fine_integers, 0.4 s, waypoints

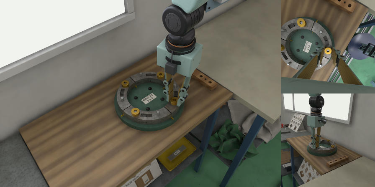R 100 -605 904, 0 0 -100, -27 96 0, 31. Base. Camera 554 -224 1585, -41 -53 -74, -76 65 -5
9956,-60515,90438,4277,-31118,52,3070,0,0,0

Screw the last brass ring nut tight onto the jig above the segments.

10049,-60377,90330,-6142,-30828,-48,0,-1,-2,1
